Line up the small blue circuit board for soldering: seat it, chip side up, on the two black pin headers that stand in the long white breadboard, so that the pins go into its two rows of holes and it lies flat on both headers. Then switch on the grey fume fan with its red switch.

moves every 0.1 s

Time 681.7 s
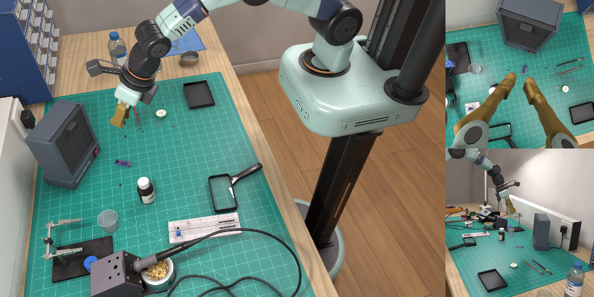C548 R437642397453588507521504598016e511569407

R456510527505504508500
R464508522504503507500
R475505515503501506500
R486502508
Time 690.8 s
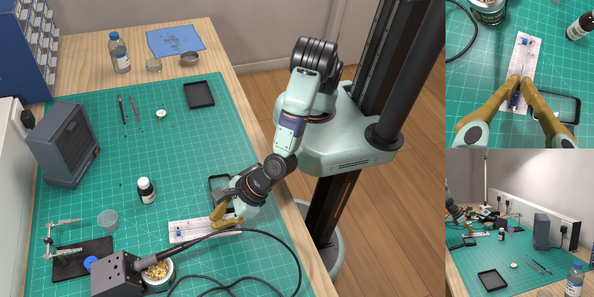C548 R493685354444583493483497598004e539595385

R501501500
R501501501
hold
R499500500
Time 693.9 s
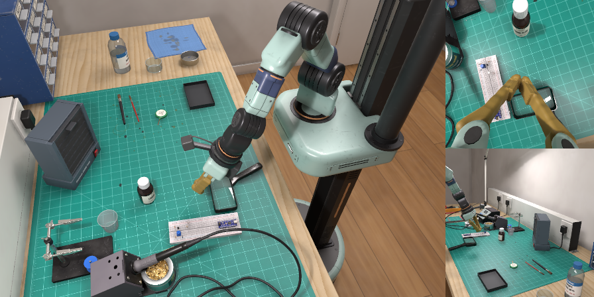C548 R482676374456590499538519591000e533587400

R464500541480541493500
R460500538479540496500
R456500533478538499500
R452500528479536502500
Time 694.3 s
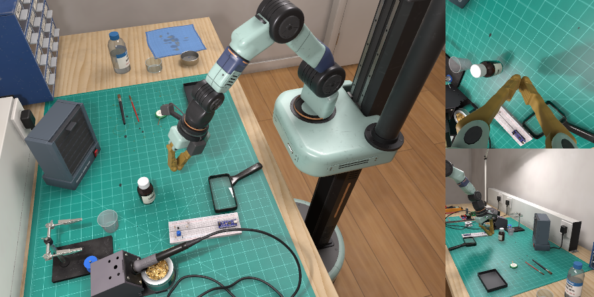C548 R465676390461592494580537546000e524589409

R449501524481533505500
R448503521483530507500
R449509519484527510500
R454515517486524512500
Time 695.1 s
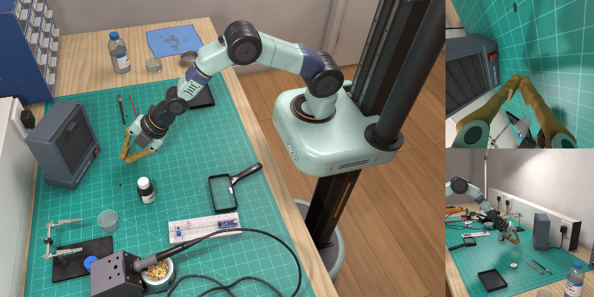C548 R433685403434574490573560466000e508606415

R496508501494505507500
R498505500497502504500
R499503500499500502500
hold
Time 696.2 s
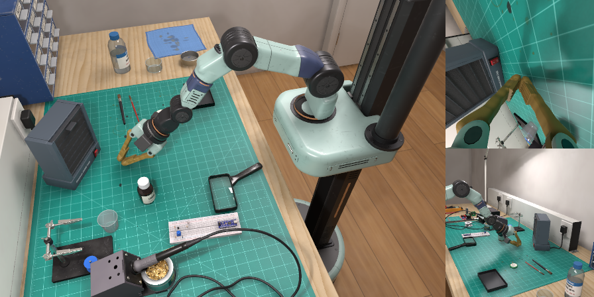C548 R430687403427568489566564459000e506611415

R442496513498504520500
R449491512498504519500
R479490505499502511500
R513493498500499499500
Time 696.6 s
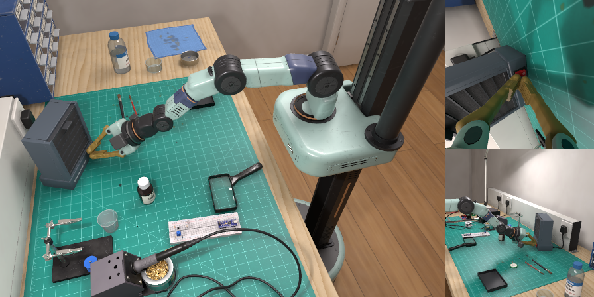C548 R409684408412546492545577454000e502627417

R535496493501498491500
R540496491501497491500
R537497491501497493500
R523499494
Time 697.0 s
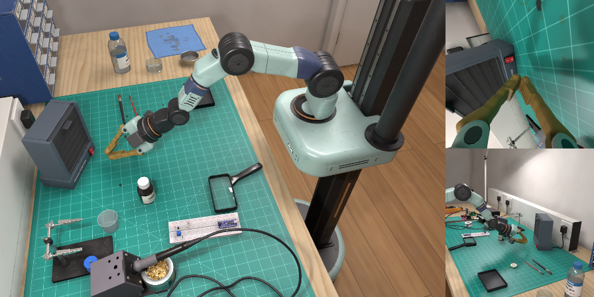C548 R422682405417555489553573457000e506611415

R509500498
hold
hold
hold
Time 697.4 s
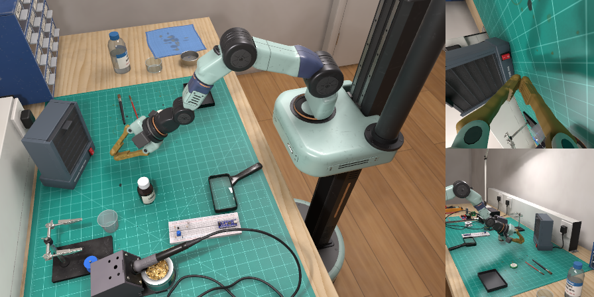C548 R426682404418556489555572457000e506609415

hold
R502493500
R504485499500500500540
R506478498499499500540
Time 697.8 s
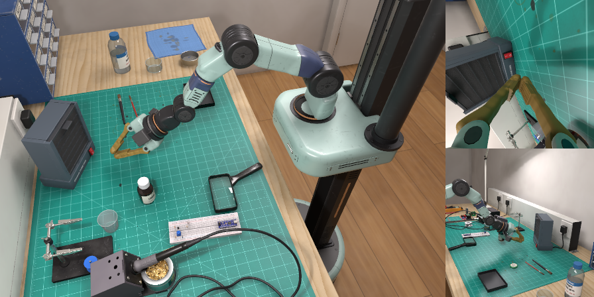C548 R427679404418556489555572457000e508607415

R507474498499499500540
R506476499500500500540
R505481499500500500540
R503490499500500500530
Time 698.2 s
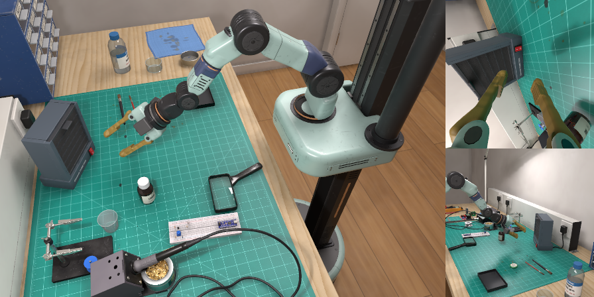C548 R430669403418556488556571457056e512599415

R500496500
hold
hold
hold
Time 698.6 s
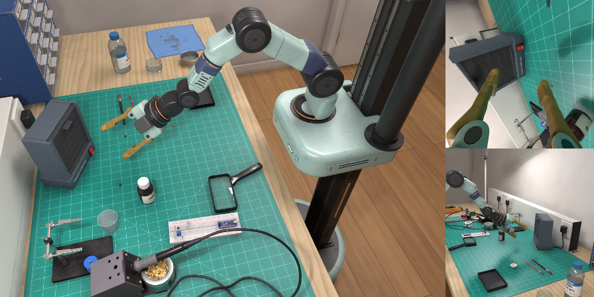C548 R430668403418556488556571457070e513598415

hold
hold
hold
hold
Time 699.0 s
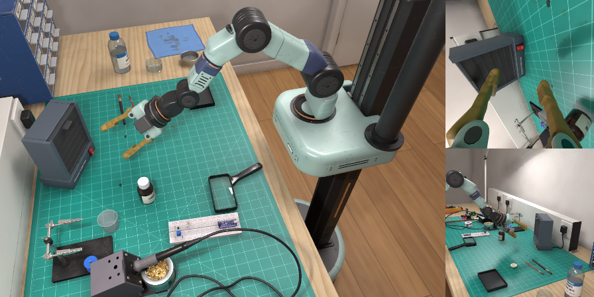C548 R430668403418556488555571457070e513598415

hold
hold
hold
hold
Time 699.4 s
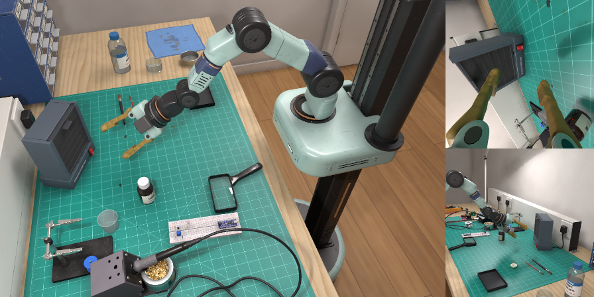C548 R430668403418556488555571457070e513598415

hold
hold
hold
hold
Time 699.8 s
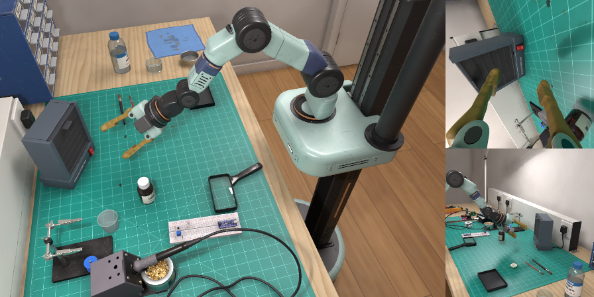C548 R430668403418556488555571457070e513598415

hold
hold
hold
hold
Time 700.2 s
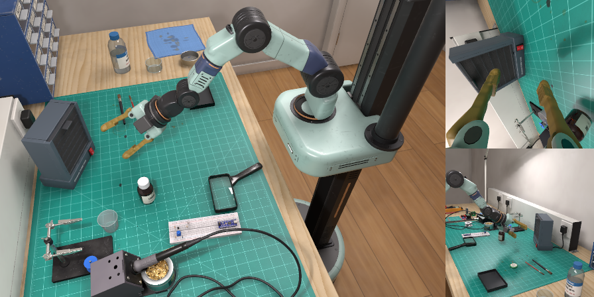C548 R430668403418556488555571457070e513598415

hold
hold
hold
hold
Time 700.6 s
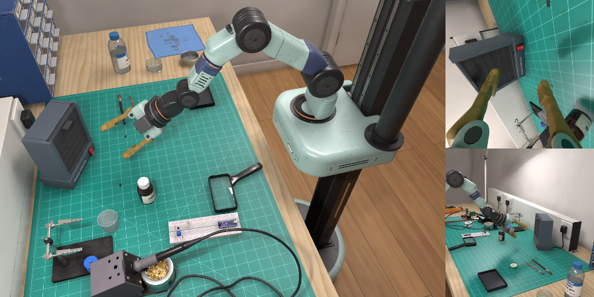C548 R430668403418556488555571457070e513598415

hold
hold
hold
hold
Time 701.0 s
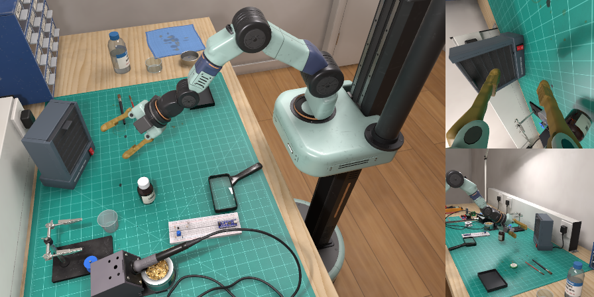C548 R430668403418556488555571457070e513598415

hold
hold
hold
hold
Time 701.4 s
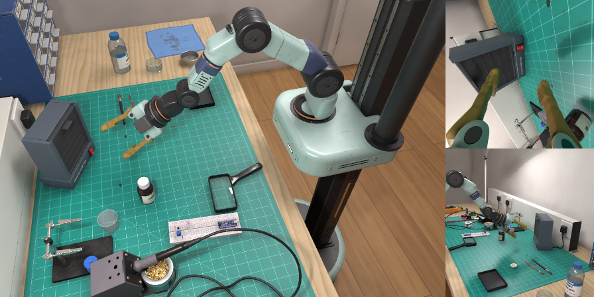C548 R430668403418556488555571457070e513598415

hold
hold
hold
hold
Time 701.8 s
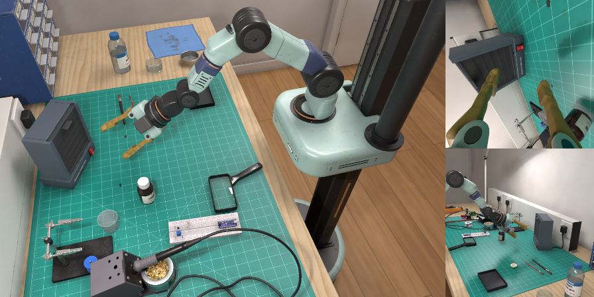C548 R430668403418556488555571457070e513598415

done
